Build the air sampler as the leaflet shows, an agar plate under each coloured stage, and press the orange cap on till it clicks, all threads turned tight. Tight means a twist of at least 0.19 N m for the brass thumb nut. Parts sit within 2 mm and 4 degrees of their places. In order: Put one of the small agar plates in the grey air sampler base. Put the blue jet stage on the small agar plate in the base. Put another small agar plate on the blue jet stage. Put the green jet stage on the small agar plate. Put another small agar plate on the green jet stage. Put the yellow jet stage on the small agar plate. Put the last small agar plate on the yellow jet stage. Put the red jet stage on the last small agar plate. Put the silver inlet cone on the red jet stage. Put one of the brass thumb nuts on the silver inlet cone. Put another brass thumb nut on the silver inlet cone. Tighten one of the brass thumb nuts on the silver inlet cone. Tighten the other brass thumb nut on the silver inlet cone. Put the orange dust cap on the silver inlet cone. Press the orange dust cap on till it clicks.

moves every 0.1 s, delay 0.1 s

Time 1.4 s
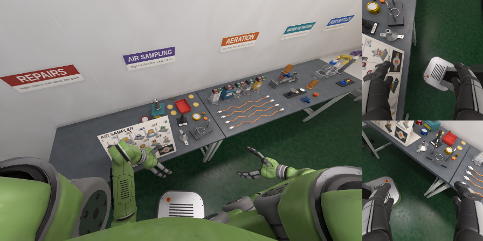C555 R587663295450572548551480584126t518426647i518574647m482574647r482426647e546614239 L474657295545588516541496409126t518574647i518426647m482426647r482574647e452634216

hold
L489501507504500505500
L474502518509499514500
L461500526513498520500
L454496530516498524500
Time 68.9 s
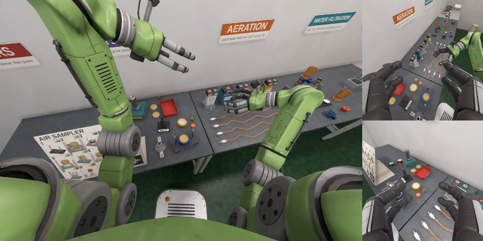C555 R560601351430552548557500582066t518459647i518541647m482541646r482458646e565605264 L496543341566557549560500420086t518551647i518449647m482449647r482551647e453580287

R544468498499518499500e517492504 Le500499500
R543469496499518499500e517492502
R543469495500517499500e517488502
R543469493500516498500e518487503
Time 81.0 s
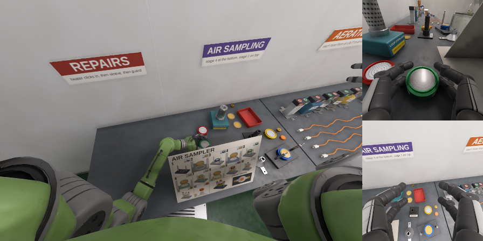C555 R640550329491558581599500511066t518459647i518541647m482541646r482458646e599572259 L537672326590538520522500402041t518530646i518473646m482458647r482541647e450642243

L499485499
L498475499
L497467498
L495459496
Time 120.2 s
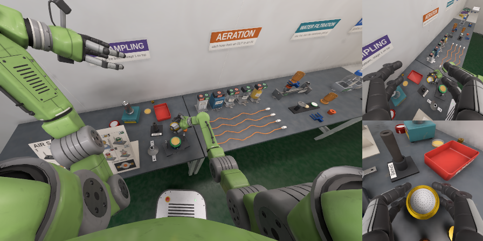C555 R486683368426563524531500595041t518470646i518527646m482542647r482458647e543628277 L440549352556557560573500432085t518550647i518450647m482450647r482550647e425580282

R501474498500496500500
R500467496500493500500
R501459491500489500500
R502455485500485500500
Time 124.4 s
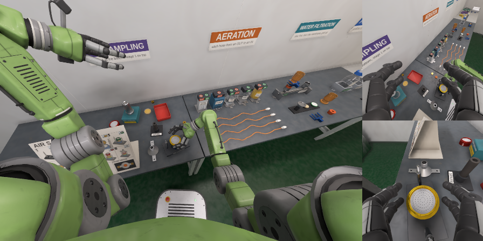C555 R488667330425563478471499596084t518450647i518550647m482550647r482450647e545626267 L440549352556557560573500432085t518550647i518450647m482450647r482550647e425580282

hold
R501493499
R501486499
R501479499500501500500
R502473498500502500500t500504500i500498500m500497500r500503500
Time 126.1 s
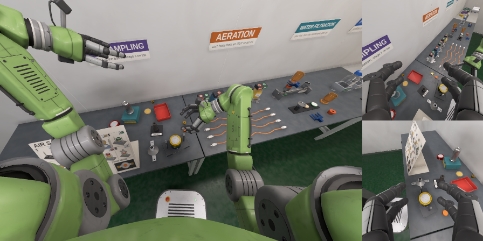C555 R505614328422563498497500600066t518458647i518541647m482541647r482459647e550608260 L440549352556557560573500432085t518550647i518450647m482450647r482550647e425580283

R505494498
R502498499500500500500
hold
hold
B500501501
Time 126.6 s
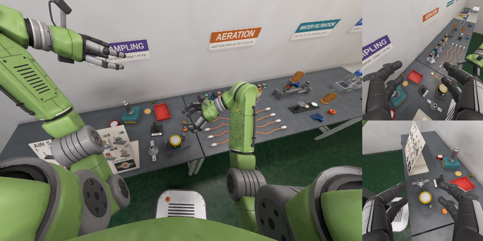C555 R507612328422563498497500600067t518458647i518542647m482542647r482458647e550605260 L440549352556557560573500432085t518550647i518450647m482450647r482550647e425580283

B502508507
B506520519
B509533533
B511543543
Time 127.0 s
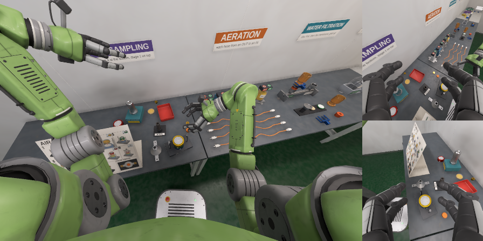C555 R505612328422562498497500600067t518458647i518542647m482542647r482458647e549605260 L440548352555558560573501432085t518550647i518450647m482450647r482550647e424580284

B513550550
B514553552
B513551550
B511545544
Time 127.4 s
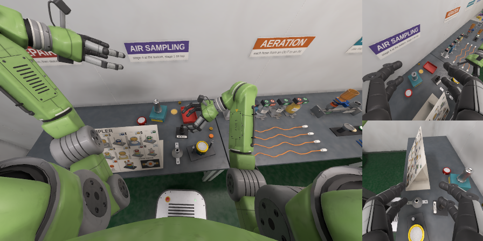C555 R507612328423563498497500600067t518458647i518542647m482542647r482458647e555605257 L440549352556557560573499432085t518550647i518450647m482450647r482550647e430580282

B509534535
B506521522
B503508509
B507501501
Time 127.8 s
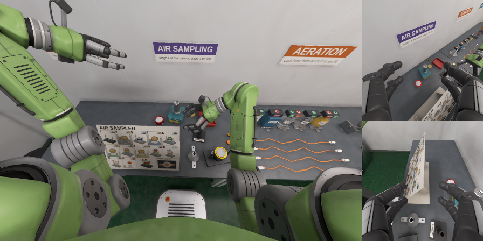C555 R508612327423564498497500600067t518458647i518542647m482542647r482458647e554605259 L442549351556557560573499432085t518550647i518450647m482450647r482550647e429580282

B517499499
B530500500
B540500500
B547501501
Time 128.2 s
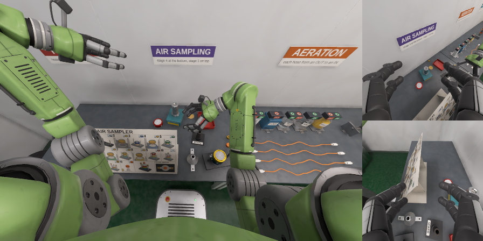C555 R506611329422563498497499600067t518458647i518542647m482542647r482458647e549605261 L440548352556557560573501432085t518550647i518450647m482450647r482550647e423580284

B549501501
B549501500
B545500500
B538500500
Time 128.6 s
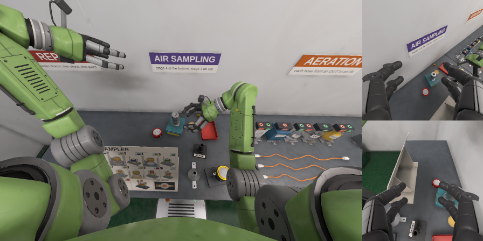C555 R507612328423563497497500600067t518458647i518542647m482542647r482458647e551605256 L441549352556557560573499432085t518550647i518450647m482450647r482550647e425580279

B528500500
B517500500
hold
hold
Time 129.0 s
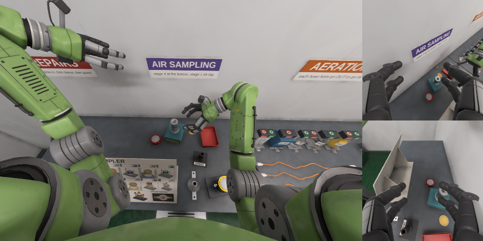C555 R506612327422563498497500600067t518458647i518542647m482542647r482458647e550605257 L440549351556557560573500432085t518550647i518450647m482450647r482550647e424580280

hold
hold
hold
hold
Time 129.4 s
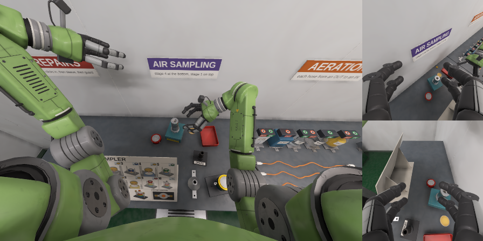C555 R507611328422563498497500600067t518458647i518542647m482542647r482458647e550605261 L440548352556557560573500432085t518550647i518450647m482450647r482550647e425580284

hold
hold
hold
hold
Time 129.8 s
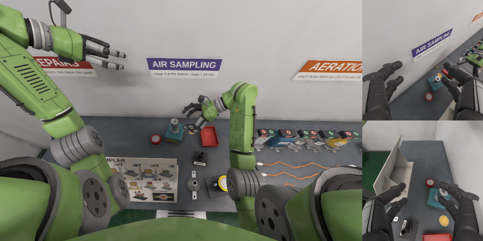C555 R507612328422563498497500600067t518458647i518542647m482542647r482458647e550605259 L440549352556557560573500432085t518550647i518450647m482450647r482550647e425580282

R502504502
R504511509500501500500
R506518515500502500500
R508524518500503500500
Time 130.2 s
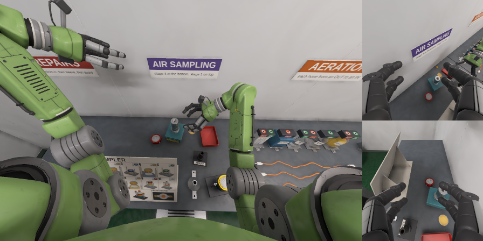C555 R507615331422563498498500600067t518458647i518542647m482542647r482458647e551606261 L440549352556557560573500432085t518550647i518450647m482450647r482550647e425580283

R509531522500504500500
R510536524501505500500
R511540525501506500500
R511543525501507500500
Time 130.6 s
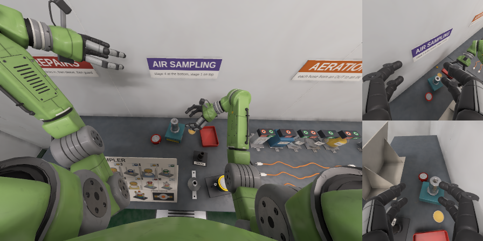C555 R511629341422563503503500600067t518458647i518542647m482542647r482458647e552612265 L440549352556557560573500432085t518550647i518450647m482450647r482550647e425580282

R510545525501508500500
R509547523501508500500
R509548520501508500500
R508549517501508499500
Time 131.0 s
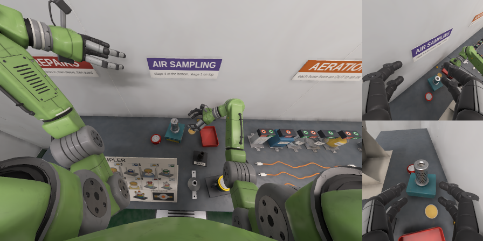C555 R515649352423562510514500599068t518458647i518542647m482542647r482458647e553619269 L440549352556557560573500432085t518550647i518450647m482450647r482550647e425580282

R506548513501507499500
R504547509501506500500
R503541506501505500500
R502534503
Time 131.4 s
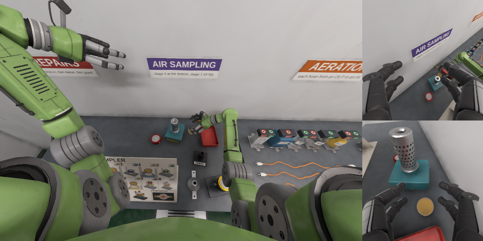C555 R517670358424562517522500598068t518458647i518542647m482542647r482458647e554625270 L440549352556557560573500432085t518550647i518450647m482450647r482550647e425580282

R501525500500502499500
R501517499
R501508499
Re499506498
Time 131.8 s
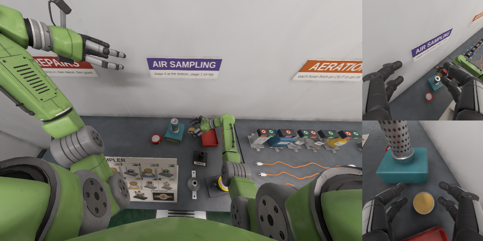C555 R518679358425563519524500597068t518458647i518542647m482542647r482458647e554627271 L440549352556557560573500432085t518550647i518450647m482450647r482550647e425580282

hold
hold
R500504500
R499508501t500503500i500497500m500497500r500503500
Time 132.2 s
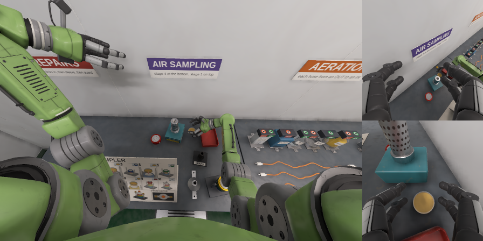C555 R518680358425563519524500597068t518458647i518542647m482542647r482458647e554628271 L440549352556557560573500432085t518550647i518450647m482450647r482550647e425580282

R499509501t500508500i500492500m500492500r500508500
R500508500t500512500i500488500m500488500r500512500
R501505499t500512500i500488500m500488500r500512500
Rt500512500i500488500m500488500r500512500
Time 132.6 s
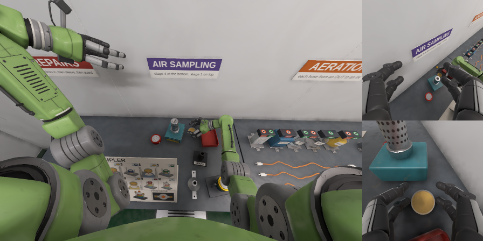C555 R517684359425563519524500597050t518467647i518534647m482534647r482466647e554628272 L440549352556557560573500432085t518550647i518450647m482450647r482550647e425580282

Rt500501499i500498499m500497499r500503499
Rt500499499i500498499m500495498r500506498
hold
Rm500494499
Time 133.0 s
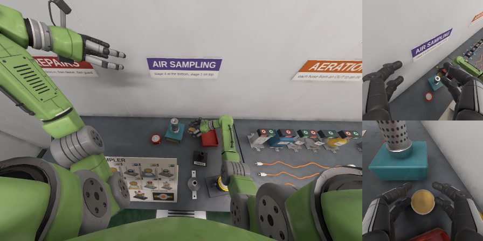C555 R518684359425563519524500597040t518472646i518528646m482533647r482467647e554629272 L440549352556557560573500432085t518550647i518450647m482450647r482550647e425580282

Rr500505499
hold
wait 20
R500493499
R500486499
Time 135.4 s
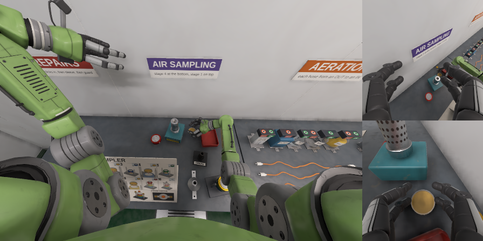C555 R517684359425563519524500597040t518472646i518527646m482533647r482467646e554628272 L440549352556557560573500432085t518550647i518450647m482450647r482550647e425580282

R500477498501498500500
R501470496500497500500
R501461494500495500500
R500455491500492501500
